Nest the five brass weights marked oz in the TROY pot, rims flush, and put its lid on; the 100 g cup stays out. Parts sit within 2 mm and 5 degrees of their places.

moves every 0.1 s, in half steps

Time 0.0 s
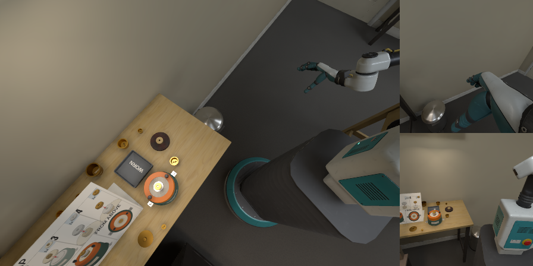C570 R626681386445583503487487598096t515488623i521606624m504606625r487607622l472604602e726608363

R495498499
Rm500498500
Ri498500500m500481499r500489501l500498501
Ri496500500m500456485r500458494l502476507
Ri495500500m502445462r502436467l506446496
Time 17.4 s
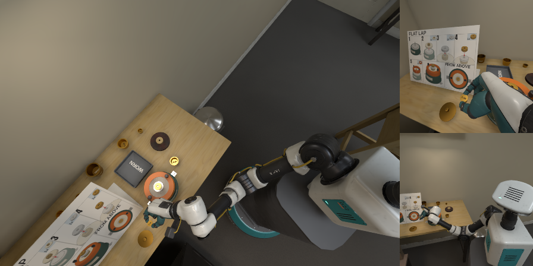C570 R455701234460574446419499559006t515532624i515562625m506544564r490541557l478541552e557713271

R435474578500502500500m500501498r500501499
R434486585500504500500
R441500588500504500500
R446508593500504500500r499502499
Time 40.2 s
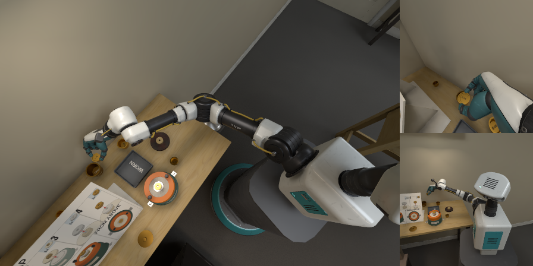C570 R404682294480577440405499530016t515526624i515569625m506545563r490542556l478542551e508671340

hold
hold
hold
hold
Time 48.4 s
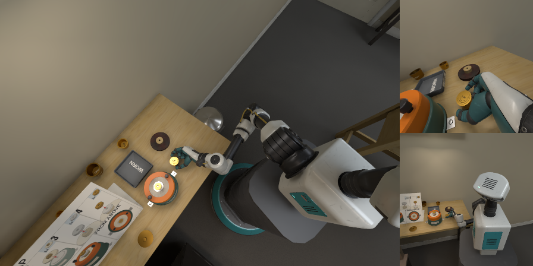C570 R475727298425557467460500592032t515515624i515578625m506543574r490540566l478539559e573705350

Rt500503500i500497500
Rt500504500
Rt500504500
Rt500504500
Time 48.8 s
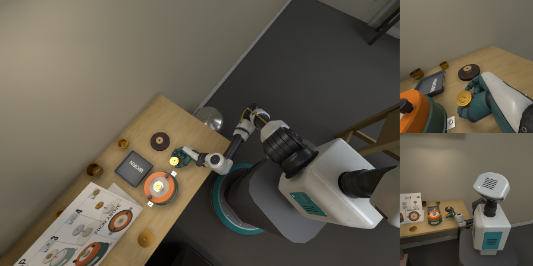C570 R475727298425557467460500592024t515521625i515576625m506543574r490540566l478539559e573705350

Ri500497500
Rt501508499i501491499m500500498r500500498l501500499
Rt501513497i501486498m500500497r500500497l501500497
Rt501510498i501490498m500500497
R501496497t501512498i501488498m500500497r500500497
R501492497m500500497r500500497l501500498
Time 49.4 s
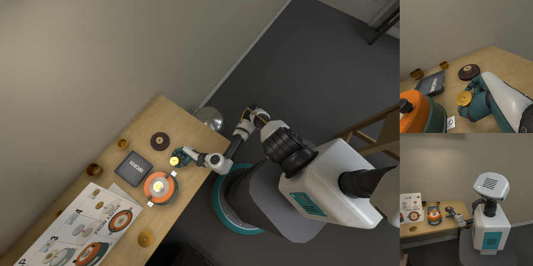C570 R475727298425558467460500592022t515522624i515573625m506544571r490540563l479539556e573705350

R493486500500502500500t501513498m500500497l501501498
R481476500500504500500t502513497m500500497r500500497l500501498
R461468505500510500500t502514497i502487497m500500497l500500498
R436460510500516500500t502515497i502485497m500500497r500501497l500500498
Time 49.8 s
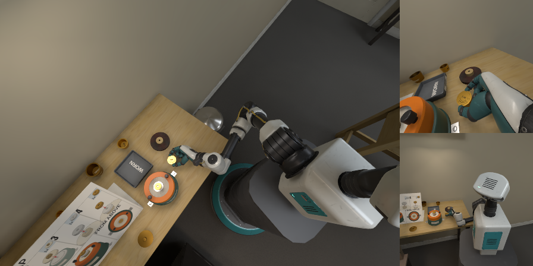C570 R471723299424557470463500593021t514523624i515574625m506544567r490540559l479540554e565703351

R419456516500520500500m500500497l500501498
R411454518500518500500r500501498
R409462519502514499500m500501498r500501498l500501499
R405472519503510501500l500501499
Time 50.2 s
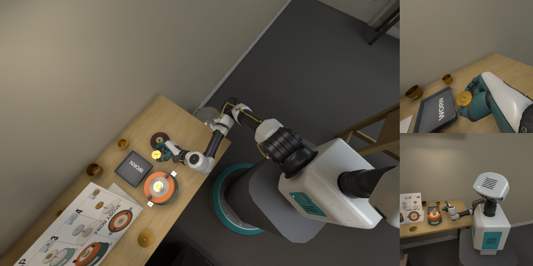C570 R453716304421558479474500597021t514523624i515573625m506544564r490541557l478541552e544695352

R403482520m500501499r499501499
R405492524500500500500
R405498528500496500500
R405500535500492500500
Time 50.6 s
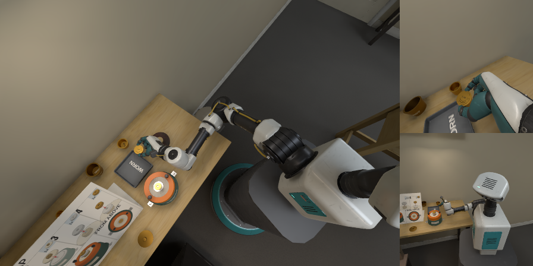C570 R432714309421558480476500597022t514523624i515573625m506545563r490542556l478542551e533691350

R407502539500490500500
R409502542501488502500
R426506537501488502500
R452508526
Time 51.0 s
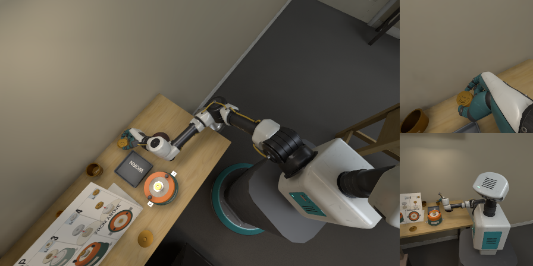C570 R413715318423558474469500595022t514523624i515573625m506545563r490542556l478542551e527688348

R478508513500496500500
R495508503
hold
R504500500
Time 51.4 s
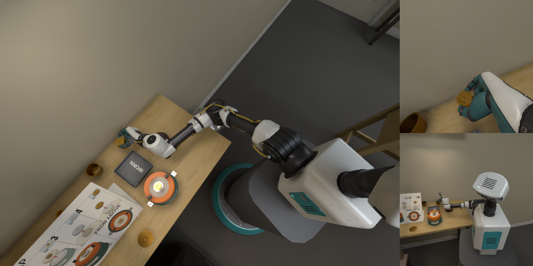C570 R410718320423558473467500594022t514523624i515573625m506545563r490542556l478542551e526690346

Rt503514497i502486497r500501500
hold
hold
hold
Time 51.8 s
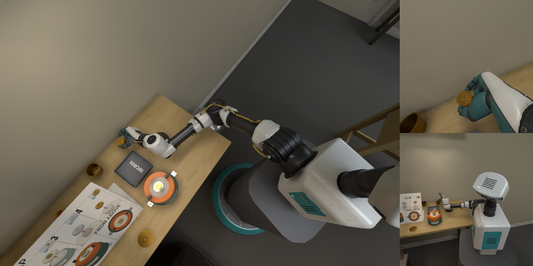C570 R410718320423558473467500594022t515522625i515573625m506545563r490543556l478542551e526690346

hold
Rt502515496i501485497
R503494501
hold
hold
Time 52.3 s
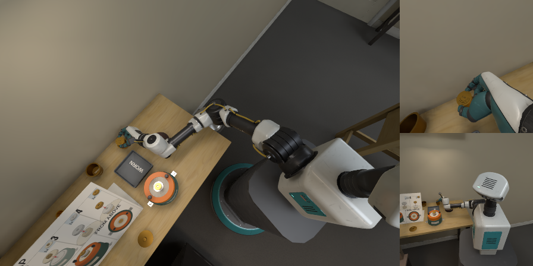C570 R410718320423558473467500594022t515523624i514573625m506545563r490543556l478542551e526690346

hold
R503502498
R505510497
R503514498
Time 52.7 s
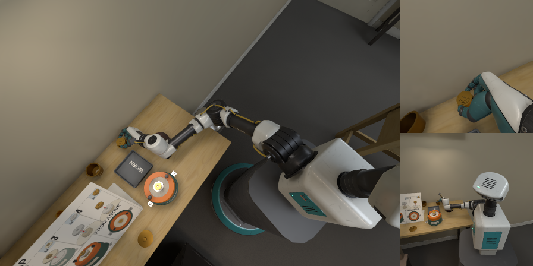C570 R410720320423558473467500594022t515523624i514573625m506545563r490543556l478542551e527691345

R502510499
R503510498
R503508498
hold
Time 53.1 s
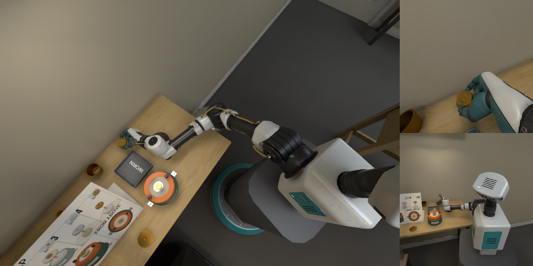C570 R410722320423558473467500594022t515523624i514573625m506545563r490543556l478542551e528694343

R503498501
hold
Rt501516497i502484497
R502498499t501512498i502488498
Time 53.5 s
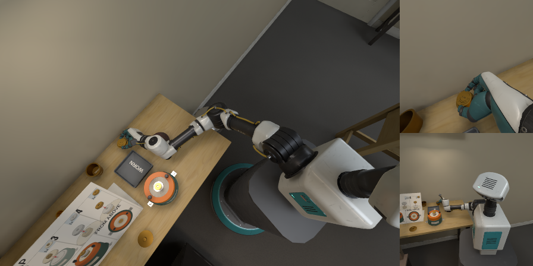C570 R410722320423558473467500594022t514522624i515573625m506545563r490543556l478542551e528694344

Rt500504499i500496499
R502498499t501499500i500501500
Rt501497500i500504500
Rt501496500i500506500
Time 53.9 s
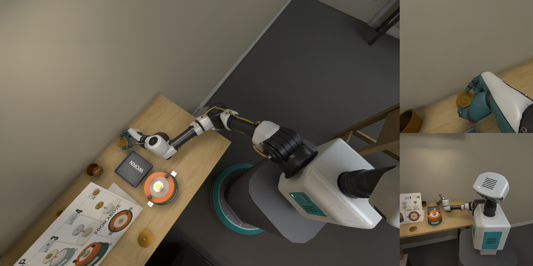C570 R410723320423558473467500594026t515519624i515575625m506545563r490543556l478542551e528694343

Rt501487500i500513500m500499505r500499502l501498502
R502498499500498500500t500488500i500510500m500499506r500498506l500499503
R502500499501496497500m500500506r500499504l501498506
R500504500503492494500t500497500m500500506r500499503l500499503
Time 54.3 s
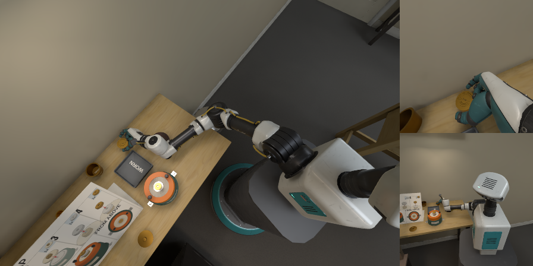C570 R410723320424559472465500594043t515508624i515586625m506544569r490541561l478540555e528694344

R500508500502490492500m500500505r500500502l501498503
R501508502503490494500l501499503
R501504502502494496500m500500502r500500502
Rr500500502l500500502
